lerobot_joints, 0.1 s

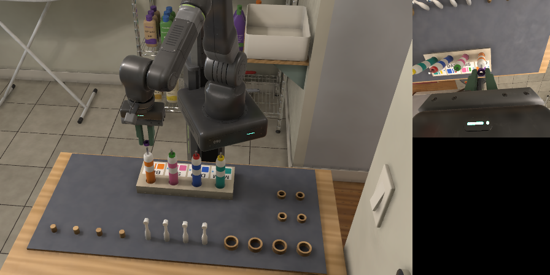R joints 44 24 93 0 64 -18, 324 -342 200, 0 0 -100, -43 -90 0, 18. Torso joints 504. Base. Camera 1273 -495 1026, -72 25 -65, 33 94 0
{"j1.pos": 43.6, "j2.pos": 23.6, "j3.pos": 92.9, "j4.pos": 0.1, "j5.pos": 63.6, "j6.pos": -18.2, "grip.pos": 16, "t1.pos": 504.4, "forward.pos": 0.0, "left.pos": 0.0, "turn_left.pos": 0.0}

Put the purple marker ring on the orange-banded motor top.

{"j1.pos": 43.6, "j2.pos": 24.7, "j3.pos": 93.9, "j4.pos": 0.1, "j5.pos": 61.5, "j6.pos": -18.1, "grip.pos": 0, "t1.pos": 504.4, "forward.pos": 0.1, "left.pos": -0.2, "turn_left.pos": 0.0}
